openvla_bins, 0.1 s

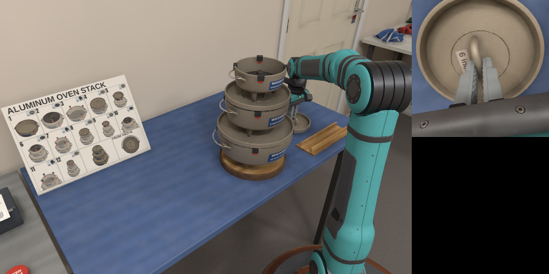R 369 -87 1398, 1 82 57, -83 32 -46, 8. Camera 762, -1 -82 -57

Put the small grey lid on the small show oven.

127 119 121 128 128 128 0
